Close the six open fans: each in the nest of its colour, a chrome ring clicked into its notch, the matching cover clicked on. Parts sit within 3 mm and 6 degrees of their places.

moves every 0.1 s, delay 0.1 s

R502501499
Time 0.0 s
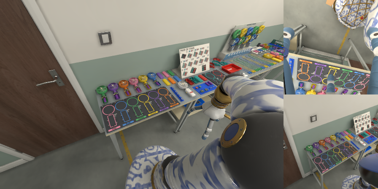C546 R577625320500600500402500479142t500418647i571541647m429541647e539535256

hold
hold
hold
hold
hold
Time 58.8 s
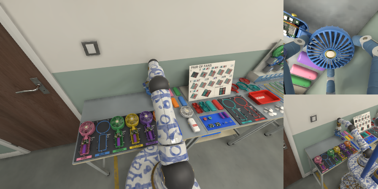C547 R518667420501600500477500597090t500446646i545526646m455526647e519586337

R468477469500501501500
R461489463e475483484
R459497461
R459500462
R459500461
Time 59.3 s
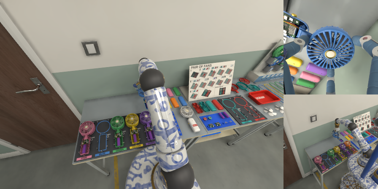C547 R499659403500600501477499597090t500446646i545526646m455526647e509568324

R459500461500500500500
R458500461
R458500461
R458499461499501500500
R458499461
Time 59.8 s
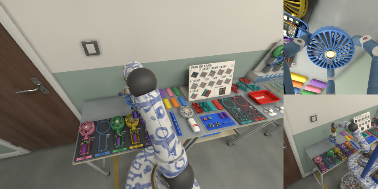C547 R477659383501600501478499597090t500446646i545526646m455526647e499558310

R458500461
R458500462500500501500
R458500461i478488496m521486496
R459500462
R459500462
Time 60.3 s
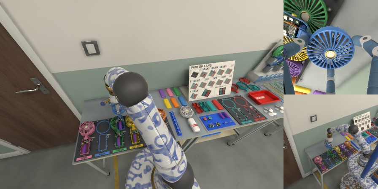C547 R454659362500600501478499598090t500446646i545526646m455526647e492554298

R458500461
R459501462500501501500
R462507464
R468513469
R480516481
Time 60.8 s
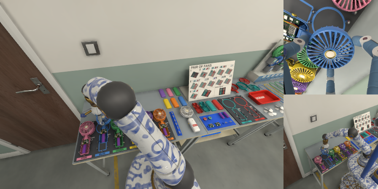C547 R432661342500600501479499598090t500446646i545526646m454526647e483555289

R492516492e484517508
R499510498
hold
hold
hold
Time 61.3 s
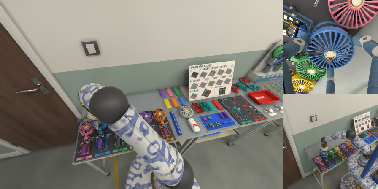C547 R428666339500600501479499598090t500446646i545526646m454526647e479558287

R503504497
R505509496499499499500
R504514496
R502516498
R501513498
